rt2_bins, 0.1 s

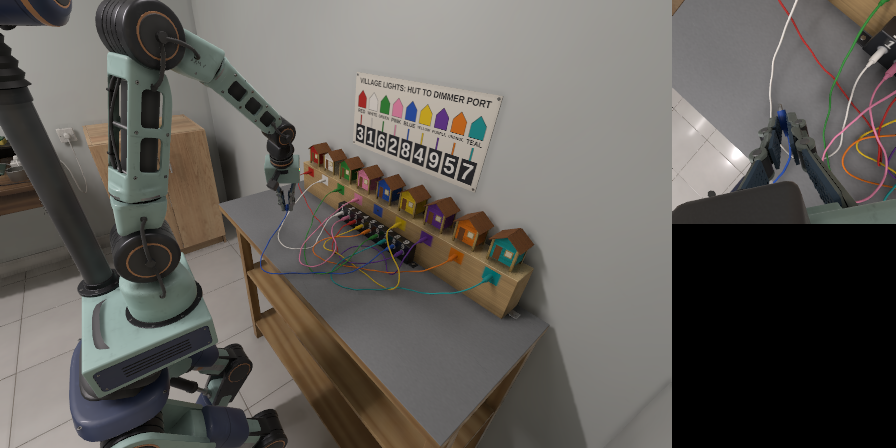R 430 210 115, 17 29 -94, 86 -51 0, 11. Base. Camera 51 -600 598, 49 69 -53, 82 -57 2

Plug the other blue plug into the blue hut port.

0 136 116 131 127 128 115 255 128 128 128
